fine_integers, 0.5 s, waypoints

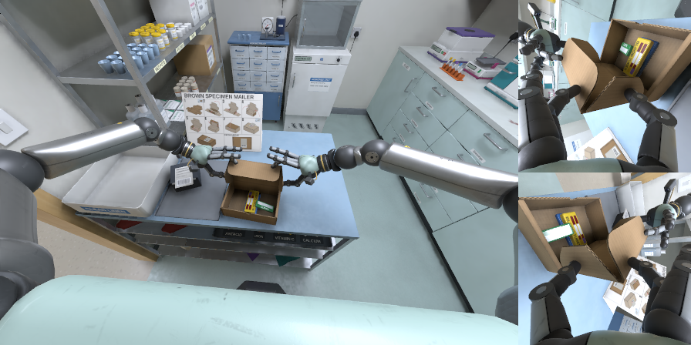R 532 -40 1029, 3 86 -52, 25 49 83, 71, tips 0 -46 145, 23 103 129, 0 43 147, -23 102 129. L 546 160 1025, -7 -85 -52, -18 52 -84, 65, tips 0 39 145, 23 -91 138, 0 -43 146, -23 -91 139. Base. Head 5 52. Camera 129 7 1547, 62 5 -79, 8 -100 0
53197,-4036,102870,-3572,-26266,-14911,7120,0,-4611,14463,2303,10283,12901,0,4279,14688,-2303,10243,12912,54635,15995,102471,1923,-26069,14598,6528,0,3949,14470,2303,-9102,13820,0,-4350,14613,-2303,-9064,13850,0,0,0,806,9018

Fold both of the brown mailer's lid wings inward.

53271,-3352,102906,-3622,-26290,-15313,5055,0,-3797,14443,2303,9330,13685,0,3429,14597,-2303,9271,13715,54578,15237,102280,2107,-26065,14837,6894,0,4281,14467,2303,-9586,13455,0,-4315,14637,-2303,-9624,13391,4,-13,-3,778,9001
